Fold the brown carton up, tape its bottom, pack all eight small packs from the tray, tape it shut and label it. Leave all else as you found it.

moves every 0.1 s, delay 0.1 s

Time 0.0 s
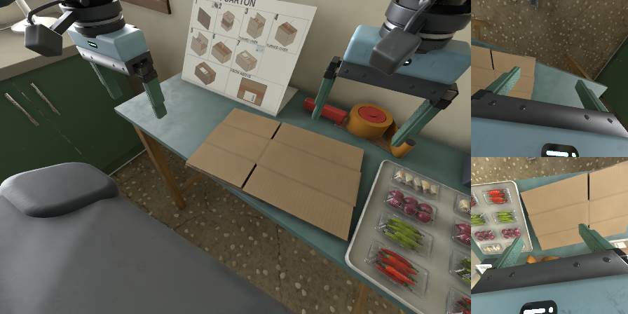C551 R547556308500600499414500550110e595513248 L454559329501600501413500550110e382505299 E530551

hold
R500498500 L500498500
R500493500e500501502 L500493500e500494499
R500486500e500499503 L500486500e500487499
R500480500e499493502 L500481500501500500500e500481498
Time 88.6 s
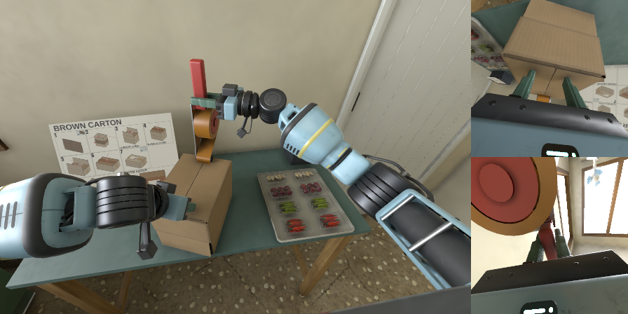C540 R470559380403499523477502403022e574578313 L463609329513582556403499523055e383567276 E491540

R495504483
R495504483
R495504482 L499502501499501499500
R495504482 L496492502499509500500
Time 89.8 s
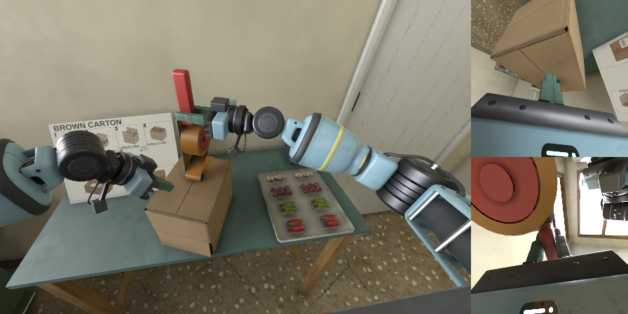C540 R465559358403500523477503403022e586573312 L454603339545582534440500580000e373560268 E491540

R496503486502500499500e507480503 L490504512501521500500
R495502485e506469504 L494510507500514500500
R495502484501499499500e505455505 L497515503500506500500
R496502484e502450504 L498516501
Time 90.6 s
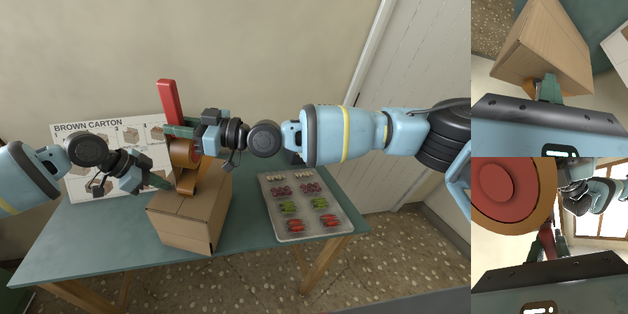C540 R462559345403500523477505403022e589545315 L450609344554581522463500593000e376565270 E491540

R493502478502500499500
R493502477502500499500
R493502476502500499500
R493502475502499499500
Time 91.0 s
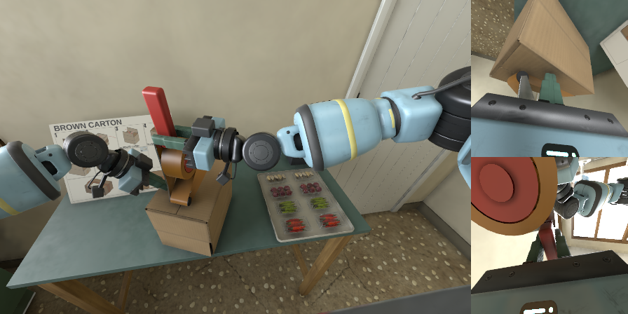C540 R459559334403500524476508403022e585533314 L450609344554581522463499593000e375565270 E491540

R493502474503499499500
R490501467507499498500
R488502459512500497500
R486506450518500496500
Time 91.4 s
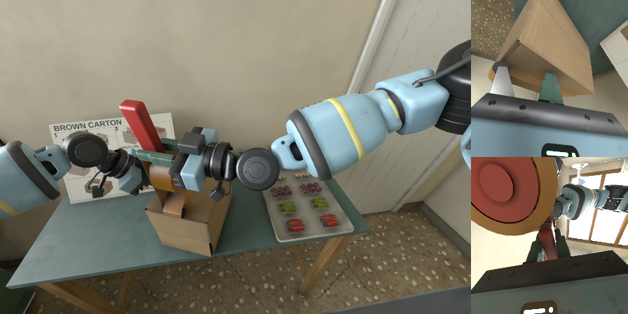C540 R456559321403500523477517404022e579525313 L450609344554581522463499593000e375565270 E491540

R485506447524499495500
R487512452526499494500
R489519460526500494500
R491523465525500495500
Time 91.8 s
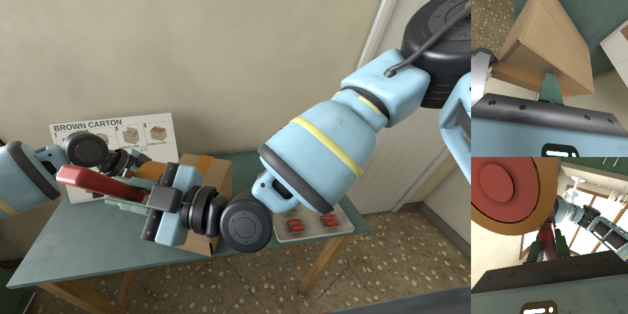C540 R451564299403501523480551416022e561514311 L450609344554581522463499593000e376565270 E491540

R491522466524499495500e448499489
R491522467524500494500e451505489
R492522470523500494500e461517494 L500508500499500501500
R494522480520500496500e475525502
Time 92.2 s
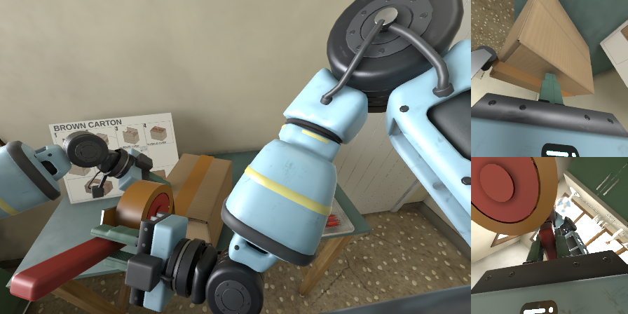C540 R447574284403500523486579441022e539514307 L450609344554581522463499593000e376565270 E491540

R497522490516500497500e485527505
R498522494515500496500e489525504
R498521495514500496500e491523503
R498513496509499498500e495514502
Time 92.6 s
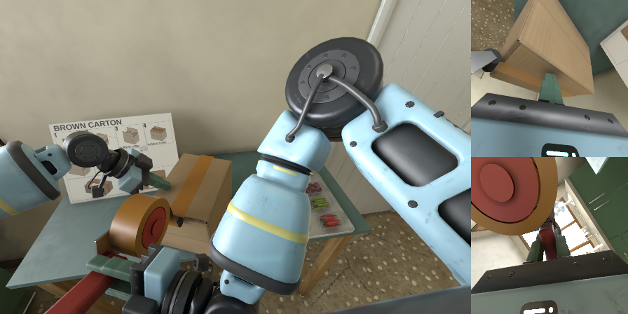C540 R446584278403500523491592462022e531526308 L450609343554581522463500593000e376564270 E491540

hold
hold
R501500504
hold
R501500507e505501503
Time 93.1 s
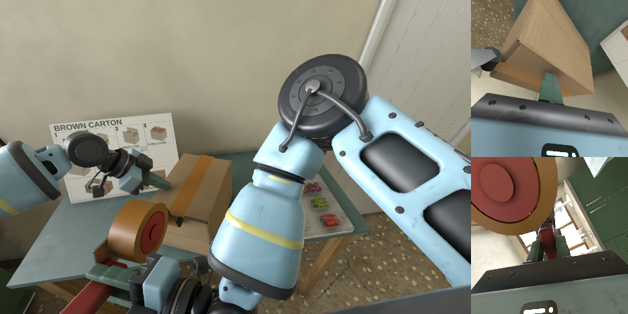C540 R446586277403500522492594466022e529530309 L450609344554581522463499593000e376565270 E491540

R502501510e509504505
Re508503504
R501500507502501499500
L500508498
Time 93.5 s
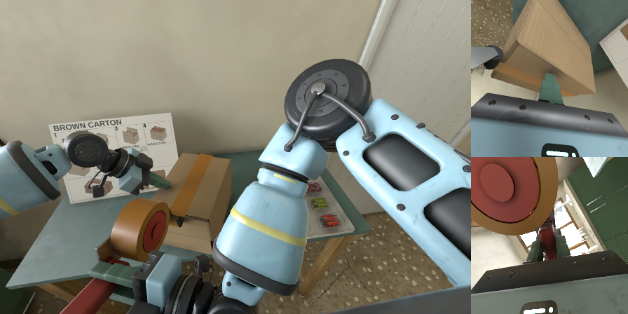C540 R446587278402500522492593464022e532532310 L450609344554581523463499593000e376565270 E491540

hold
hold
R500501505e501502501
R500503505e504509503
R501510505e506519505
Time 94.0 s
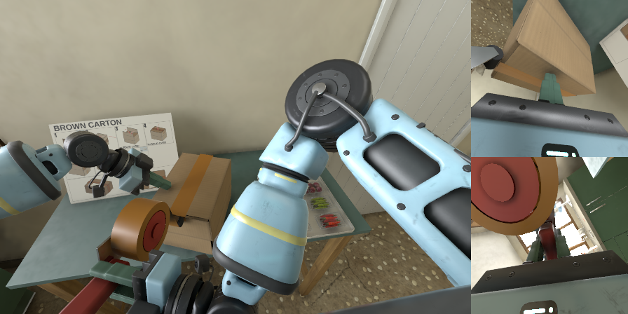C540 R446587278402500522492593465022e532532311 L450609344554581523463499593000e376565270 E491540

R501517505e507527506
R501521505e508532506
R501519507501501500500e513531507
R503501516494501502500e527518509
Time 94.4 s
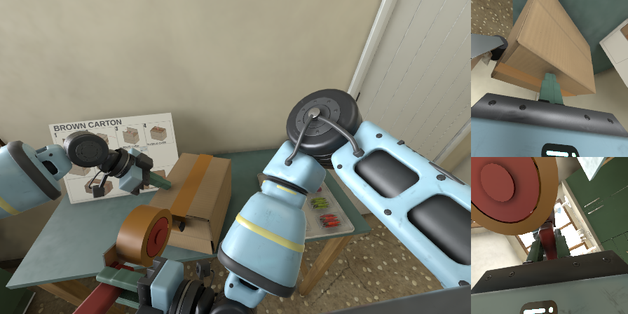C540 R446593278402500522492593465022e536544314 L450609344554581523463499593000e376565270 E491540

R506482526486501503500e537499509
R507474531482501504500e538486508
R507472531482501504500
R507471530482501505500
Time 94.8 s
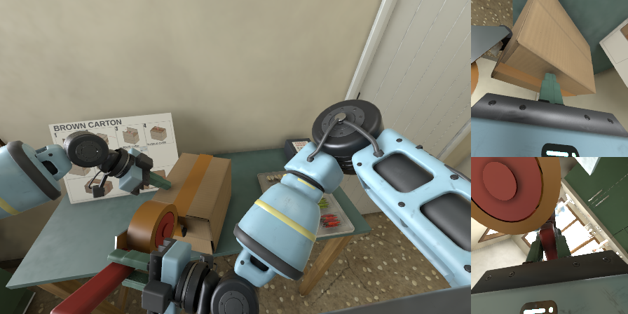C540 R448589286403500522488582445023e549547317 L450609344554581523463499593000e376565270 E491540

R506473527483501505500
R504483517490500503500
R501492507
hold
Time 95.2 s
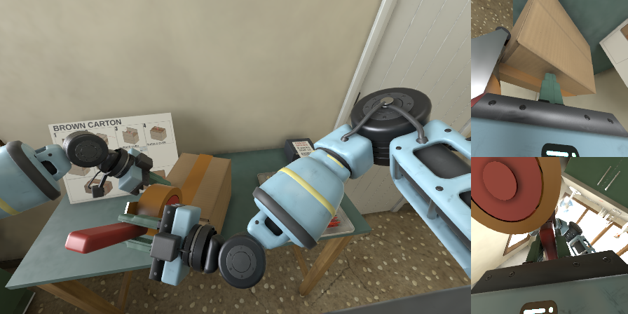C540 R450580295403500522483564425023e562543318 L450609344554581522463499593000e375564270 E491540

hold
R497499490
R496497482501501500500
R498487491495500501500
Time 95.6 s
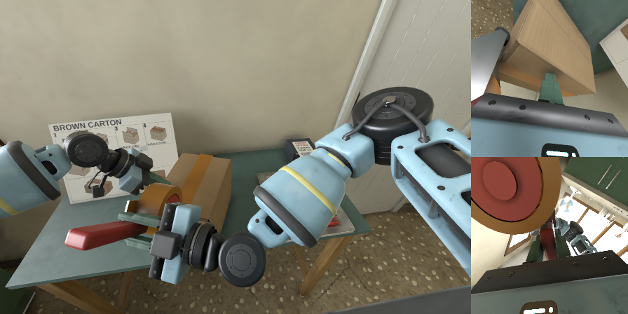C540 R450579294403500523483565426022e561543318 L450609344554581522463499593000e375564270 E491540

R501474508489499503500 L499506498
R506462526484500504500 L498496499
R509454536481500505500 L496483501
R510450539480500505500e539474491 L490469503e498483500
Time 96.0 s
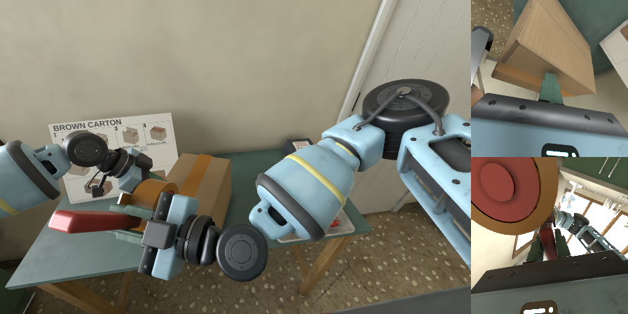C540 R450569296403500523480551416022e566538317 L450608343554582521463500593000e376564269 E491540

R507450536482498504500e529464487 L485467503e496482498
R493450523494491502500e511460487 L489479502
R479454512507484498500e497471491
R477464512514483493500e492488497
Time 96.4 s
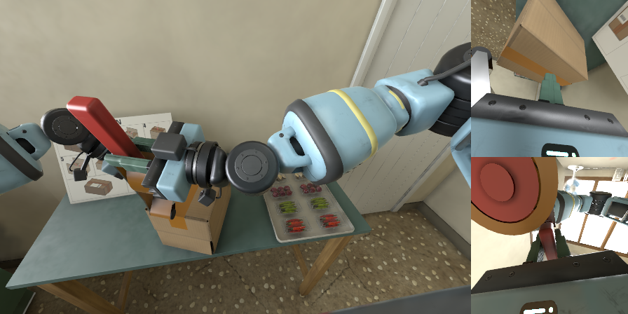C540 R451547311401500517484529406022e578524313 L445596345553582521463500593000e374558269 E491540

R482474518515485489500
R491490527514488485500
R498500534514492483500e488515506 L502500499499500499500
R505513539512495480500e487501502 L508500494495497493500
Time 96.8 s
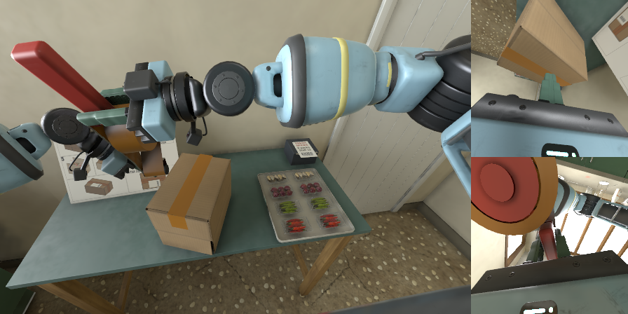C540 R443536319401515494512547412022e575526314 L445596345553582521463500593000e374558269 E491540

R510520542510498478500e486493500 L514501489490494486500
R517530545507501477500e487490499 L517503486488493484500
R523534547506504477500e488488497 L518499486488492483500
R528537546504506477500e489490497 L518500486487492483500
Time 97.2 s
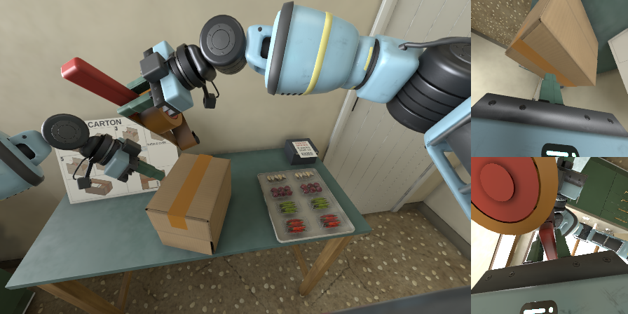C540 R448545337412547494532551420022e569525314 L451596341565574516458518589000e374562268 E491540

R532539544503507477500e489493498 L517500487488493483500
R536542540501508478500e490496500 L517501487488493482500
R539540537500510479500e491496500 L517499488488492482500
R542541533499511478500e491499500 L517499487488493483500
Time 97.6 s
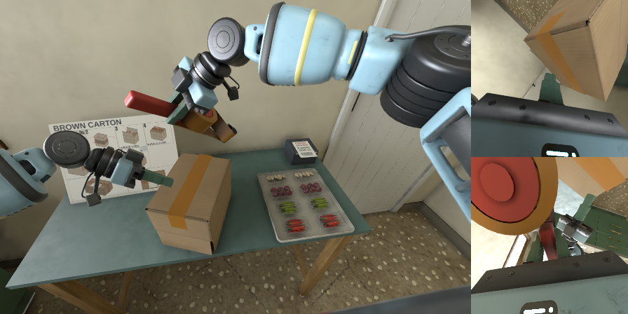C540 R459560354429571502540542419022e565523314 L458596336579560513456541580000e372568264 E491540

R545541530498511478500e490501500 L515499488489493484500
R548541527497511479500e491504502 L509500493493496490500
R549540522496512479500e490506503
R550540518495513479500e490508503 L501501499
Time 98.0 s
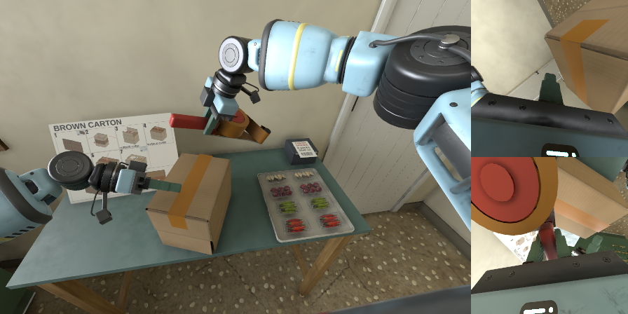C540 R481579370459591508536524410022e561524314 L465596331590541514461565566000e372574261 E491540

R550537513494513480500e490509503 L501500499500500500500
R550535508493513480500e490513504
R546531504493513481500 L500500500
R529519502496508488500
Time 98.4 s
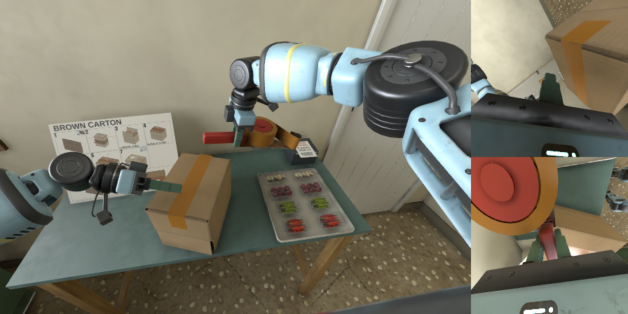C540 R503596376489599503522506403022e558529315 L465596331590541513461565565000e372574260 E491540

R510507500
hold
hold
hold
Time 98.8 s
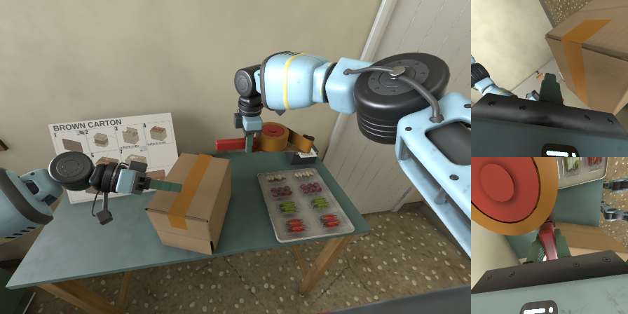C540 R510600376499600500516500401022e557531316 L465596331590541513461565565000e372574260 E491540

R500500500500500498500
B503502500
B512507500
B524514500
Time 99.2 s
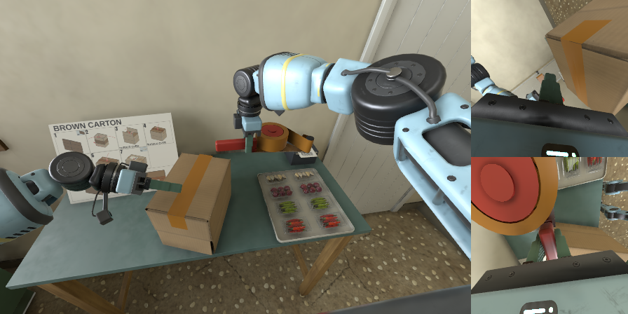C540 R510601376499600499516500401022e556532316 L465596331590541513461565565000e371574261 E491540

B536521501
R497502504500500498500 B545527501
B550530501
B550530501
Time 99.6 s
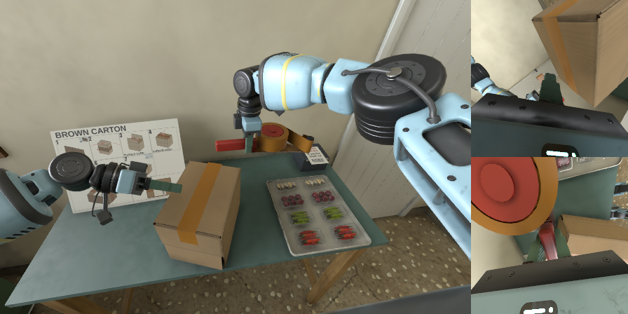C540 R510601376500600500516500401022e556532316 L465596331590541514461565565000e371574261 E491540

B547527501
B541524501
B532519501
B520512500
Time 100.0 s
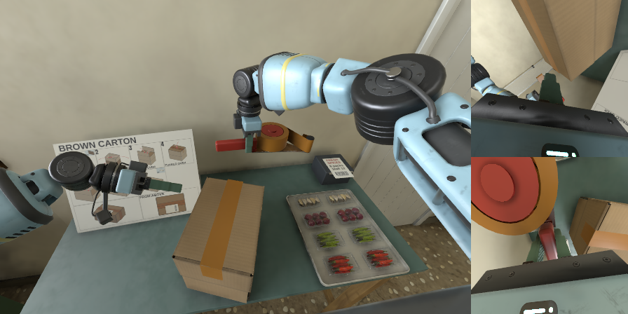C541 R510601376500600499516499401022e557531315 L465596331590541513461565565000e372574260 E492540

B508505500
hold
hold
hold
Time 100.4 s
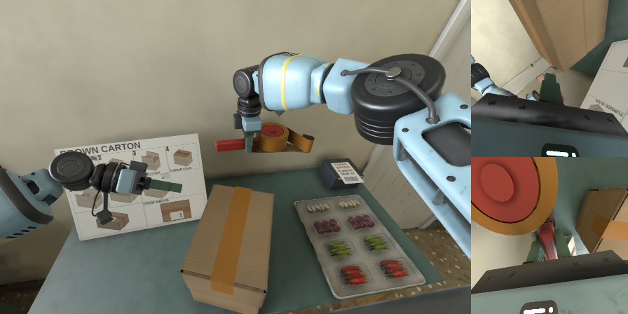C541 R510601376500600499516499401022e557532315 L465596331590541513461565565000e372574260 E492540

hold
hold
hold
hold
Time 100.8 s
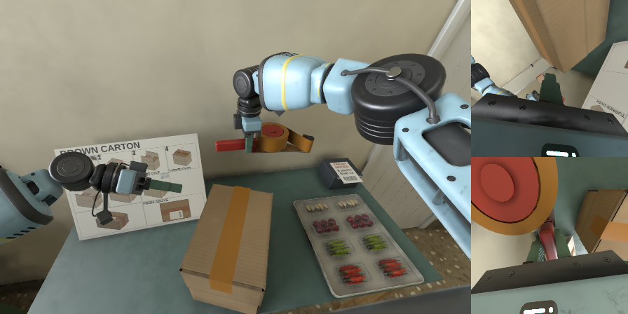C541 R510601376500600500516500401022e557532316 L465596331590541513461565565000e372574260 E491540

hold
hold
R500524500
R501548500
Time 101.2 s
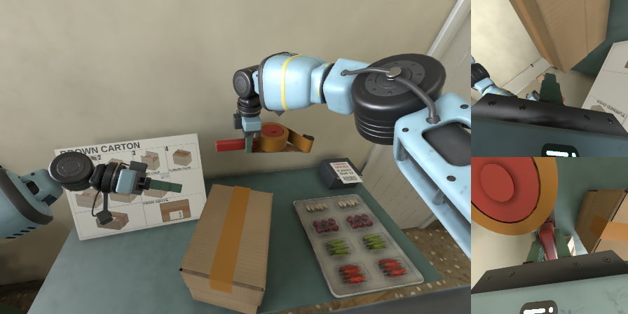C540 R510601376500600500516500401022e556532316 L465596331590541513461565565000e372574261 E491540

R502560500
R502556502
R502555501
R501552500
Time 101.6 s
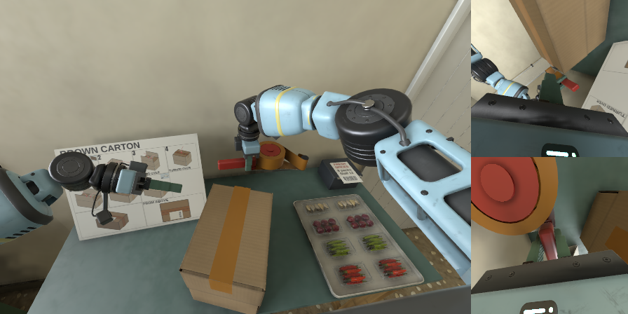C540 R511624376500600499516499401022e555546318 L465596331590541513461565565000e372574260 E491540

R500546500
R501541500501501498500
R500534500
R500526500501500499500
